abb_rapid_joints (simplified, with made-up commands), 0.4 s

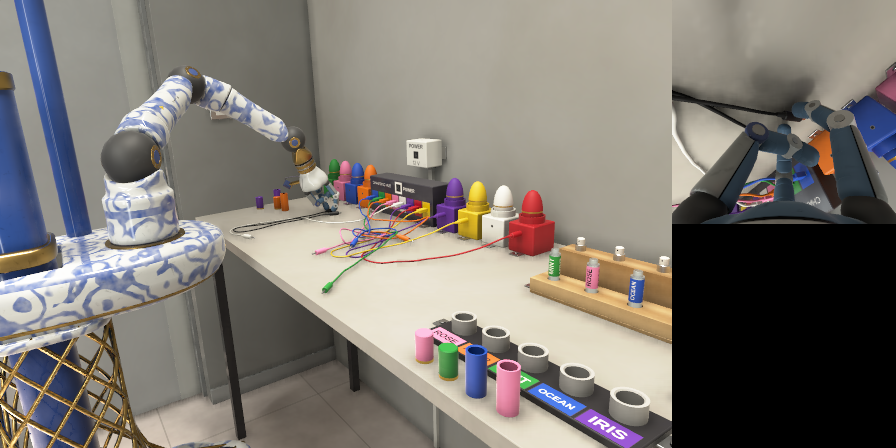R joints -57 60 -49 90 -113 -32 151, 630 244 14, 41 7 -91, 89 16 42, 29, tips 0 28 102, 17 10 147, -17 10 146. Torso joints 553. Base. Camera -63 -1060 360, 47 85 -26, 86 -50 -7
MoveAbsJ [-57.5,60.2,-48.7,89.9,-113.3,-32.2,150.8], v10, fine, tool0;
g_MoveTo 28.6;
Set_thumb [0.0,28.1,102.4];
Set_index [16.6,9.8,146.6];
Set_middle [-16.6,10.0,146.2];
Set_torso [552.8];
Set_base [0.0,0.0,0.0];

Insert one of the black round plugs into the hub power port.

MoveAbsJ [-57.4,60.4,-48.6,89.8,-113.1,-32.1,150.7], v10, fine, tool0;
g_MoveTo 28.9;
Set_index [16.5,9.9,146.7];
Set_middle [-16.5,10.0,146.2];
Set_base [0.1,0.0,0.0];
